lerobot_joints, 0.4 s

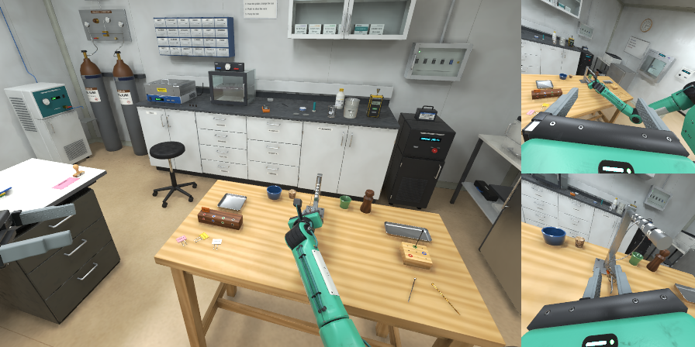R joints 21 11 14 78 -47 -41 23, 718 -586 89, 64 -73 -25, -57 -67 48, 26. L joints 47 37 -29 108 -65 59 -29, 572 81 424, 5 -99 -11, -98 -8 20, 110. Torso joints 747. Camera 135 -44 703, 76 -42 -50, -49 -87 0
{"right_j1.pos": 21.1, "right_j2.pos": 10.9, "right_j3.pos": 14.2, "right_j4.pos": 78.4, "right_j5.pos": -47.3, "right_j6.pos": -41.1, "right_j7.pos": 23.5, "right_grip.pos": 23, "left_j1.pos": 47.3, "left_j2.pos": 36.7, "left_j3.pos": -28.8, "left_j4.pos": 107.7, "left_j5.pos": -65.1, "left_j6.pos": 59.3, "left_j7.pos": -29.2, "left_grip.pos": 100, "t1.pos": 746.9}

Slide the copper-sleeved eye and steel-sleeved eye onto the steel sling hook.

{"right_j1.pos": 19.1, "right_j2.pos": 7.1, "right_j3.pos": 13.8, "right_j4.pos": 87.1, "right_j5.pos": -46.6, "right_j6.pos": -48.5, "right_j7.pos": 19.9, "right_grip.pos": 27, "left_j1.pos": 47.3, "left_j2.pos": 36.7, "left_j3.pos": -28.8, "left_j4.pos": 107.6, "left_j5.pos": -65.1, "left_j6.pos": 59.4, "left_j7.pos": -29.3, "left_grip.pos": 100, "t1.pos": 746.9}
